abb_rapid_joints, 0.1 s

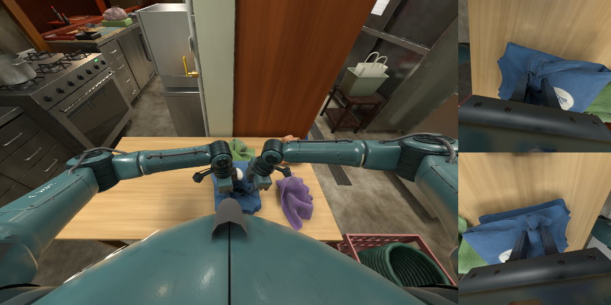R joints 71 35 -101 102 75 -61 -27, 402 -83 869, -2 22 -98, -99 -12 -1, 28. L joints 60 19 -87 96 61 -82 -6, 393 12 870, 1 -7 -100, 99 13 0, 29. Torso joints 483. Base. Head 0 49. Camera 107 0 1408, 66 0 -75, 0 -100 0
T_ROB_R: MoveAbsJ [71.3,35.3,-101.5,102.4,74.8,-60.7,-27.1], vmax, fine, tool0;
T_ROB_R: g_MoveTo 27.8;
T_ROB_L: MoveAbsJ [59.9,19.4,-87.2,96.2,61.5,-82.0,-5.5], vmax, fine, tool0;
T_ROB_L: g_MoveTo 28.5;
Set_torso [483.1];
Set_base [0.0,0.0,0.0];
Set_head [0.1,48.8];

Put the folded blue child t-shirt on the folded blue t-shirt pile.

T_ROB_R: MoveAbsJ [71.2,35.6,-101.6,103.0,74.4,-60.6,-26.8], vmax, fine, tool0;
T_ROB_R: g_MoveTo 33.8;
T_ROB_L: MoveAbsJ [59.6,19.6,-87.4,96.9,61.3,-81.9,-5.1], vmax, fine, tool0;
T_ROB_L: g_MoveTo 33.4;
Set_base [0.0,0.2,0.0];
